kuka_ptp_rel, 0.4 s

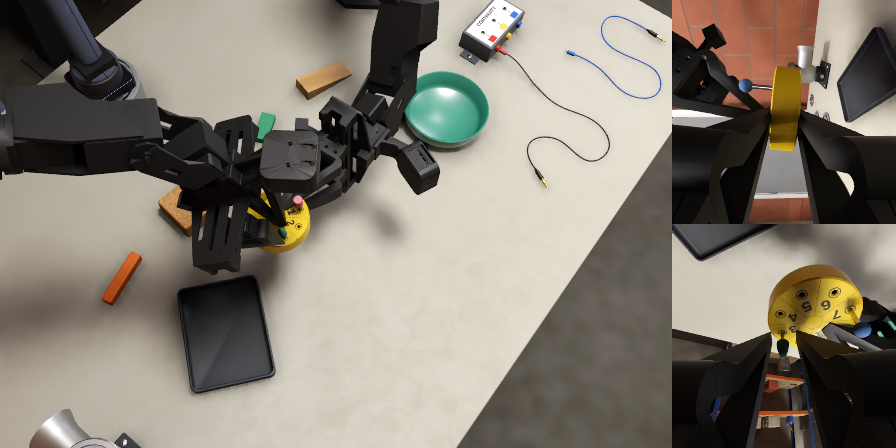R joints 59 20 80 -10 52 22, 368 -10 165, 36 35 -86, -66 75 2, 19. L joints 44 22 121 136 59 -67, 347 28 139, 17 -98 -3, 3 4 -100, 17. Camera 600 -196 807, -28 33 -90, 70 71 4

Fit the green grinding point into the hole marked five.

R: PTP_REL {A1 -0.02, A2 0.32, A3 -0.16, A4 0.01, A5 -0.15, A6 0.00}
L: GRIP(13.8)
